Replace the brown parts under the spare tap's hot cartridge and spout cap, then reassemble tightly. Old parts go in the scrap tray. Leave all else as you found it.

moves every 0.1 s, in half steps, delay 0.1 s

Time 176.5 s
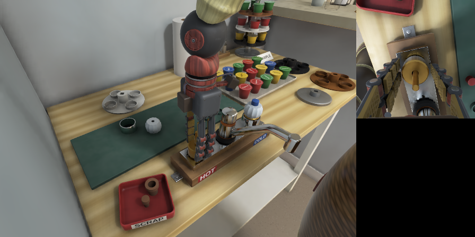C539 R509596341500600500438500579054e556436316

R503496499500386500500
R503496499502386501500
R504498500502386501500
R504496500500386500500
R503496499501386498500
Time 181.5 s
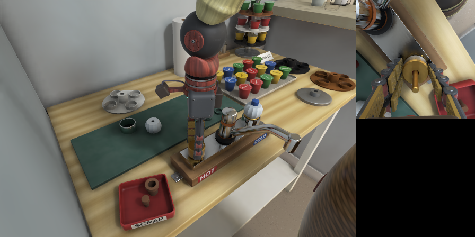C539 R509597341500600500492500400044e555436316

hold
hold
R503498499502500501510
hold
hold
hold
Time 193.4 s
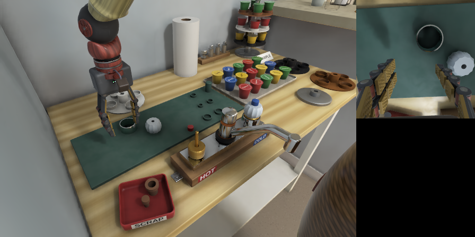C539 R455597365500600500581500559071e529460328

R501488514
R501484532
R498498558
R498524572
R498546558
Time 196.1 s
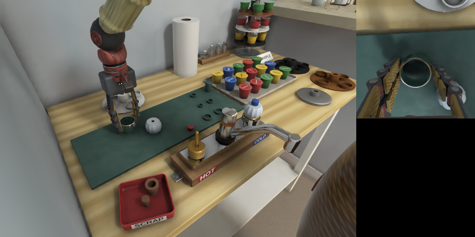C539 R454605380500600500581500558054e527470336

R564422457
R577434448
R588450441
R589458439
R590462437
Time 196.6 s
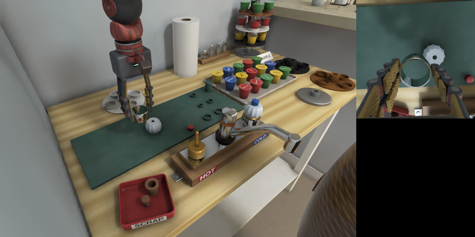C539 R470587369499600501581500558054e540448328

R592462438
R592460438
R592460438
R590464437
R588470441
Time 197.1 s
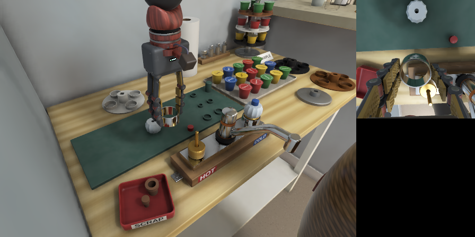C539 R493578353499600501581500559054e557431317

R573484453
R553502465
R528528481
R510546494
R503552499
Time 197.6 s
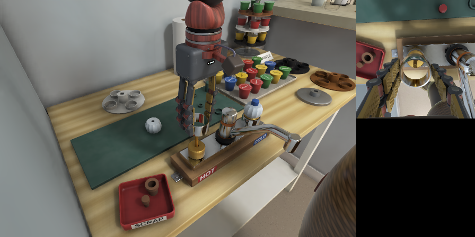C539 R509577342500600500581500558054e567425310

R503546499
R505534498
R506522497
R503508499
R503502499
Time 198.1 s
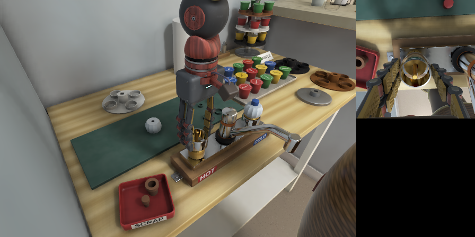C539 R509588342500600500581500558054e560431314

hold
hold
hold
R503500499
R503504499
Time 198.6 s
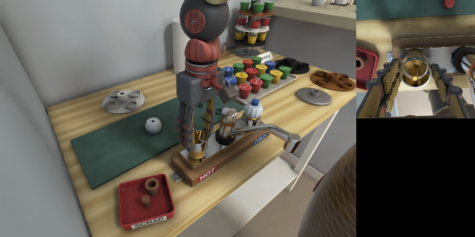C539 R509589342500600500581500558054e560432314

R503508499
R502508501
R502508501
R504506500
R505508498
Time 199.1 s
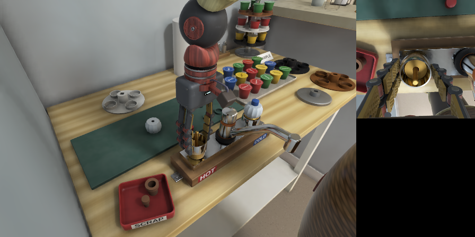C539 R509592342500600500581500558054e558433315

R505508498
R503508499
R502506501
R503508499
R503508499
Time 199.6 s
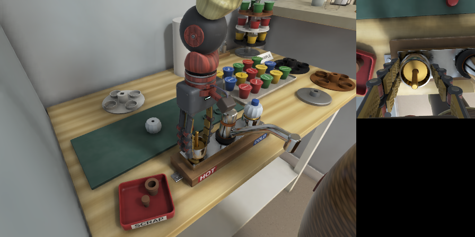C539 R509595342500600500581500558054e556435316

R503506499
R502506501
R503508499
R503508499
hold
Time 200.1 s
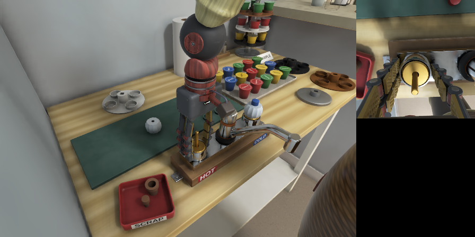C539 R509598342500600500581500558054e555437317

hold
hold
R504500500500498500515
hold
hold
hold
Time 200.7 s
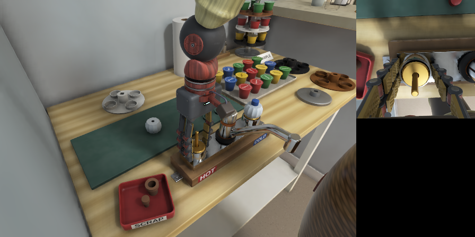C539 R509598342500600500581500559054e554437317

hold
R503496499
hold
hold
R503486499
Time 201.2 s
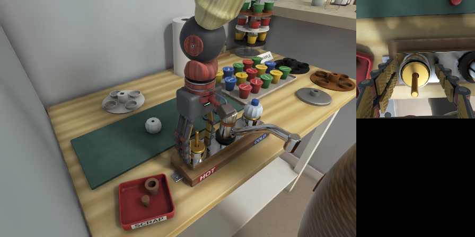C539 R509599342500600500581500559070e554438317

R503466499
R496454507
R485456519
R468470539500500500497
R447484560
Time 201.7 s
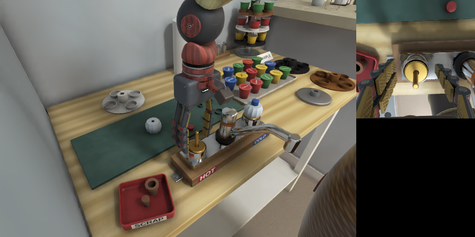C539 R507590344500600500581500559070e558434316

R435492574
R432498577
R434500576
R435500574
R439500572
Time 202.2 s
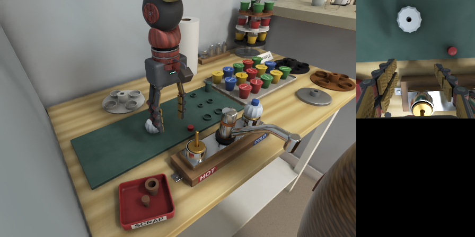C539 R489590364501600500581500559067e549441325

R444506567
R456512553
R469516536
R484514517
R497504505
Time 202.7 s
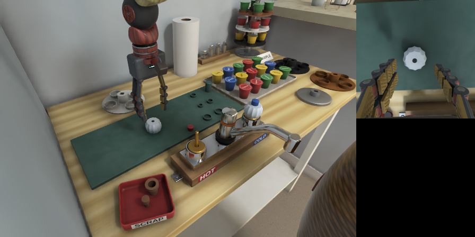C539 R477594378501600500581500559067e541452334

hold
hold
hold
R502518501
R499538502
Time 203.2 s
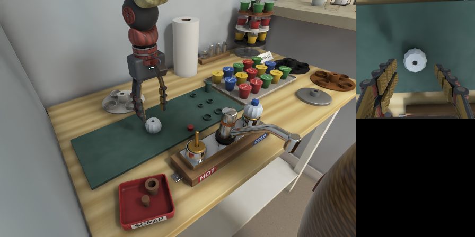C539 R476594378500600500581500559067e540453334

R502554501
R502552501
R504540497
R504524497
R504510497
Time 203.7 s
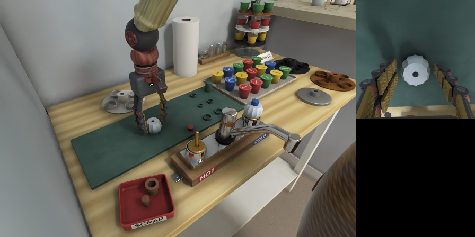C539 R476607378500600500581500559067e536460337

hold
hold
R503496499499502502469
hold
R504496500500500500500
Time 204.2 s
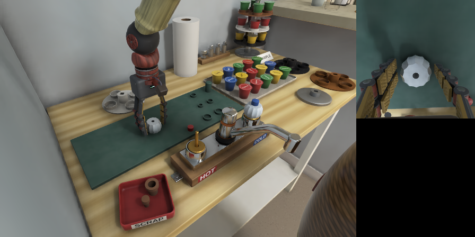C539 R476608378500600500581500559067e536462337

hold
hold
hold
hold
hold
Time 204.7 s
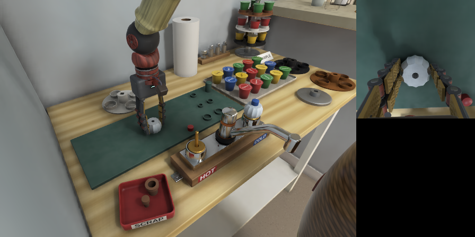C539 R476608378500600500581500559050e536462337

hold
hold
hold
hold
hold
